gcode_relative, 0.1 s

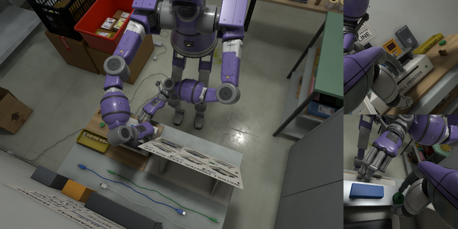R 550 -110 110, 0 0 -100, -79 62 0, 18, tips 15 23 124, 16 70 126, 6 43 74, -10 40 66. L 447 -152 52, 45 -26 -85, -73 43 -53, 60, tips 15 -10 124, 24 -84 125, 6 -85 125, -10 -40 66. Base. Camera 887 152 1086, -43 -15 -89, -22 97 -6

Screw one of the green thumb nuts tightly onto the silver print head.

T1 G91 G1 X0.0 Y0.0 Z0.0 A0.0 B0.0 C0.0 S17.3
T1 M100 (thumb) 0.2 2.4 0.0
T1 M100 (index) 0.1 -2.3 0.0
T2 G91 G1 X0.0 Y0.0 Z0.0 A0.0 B0.0 C0.0 S58.9
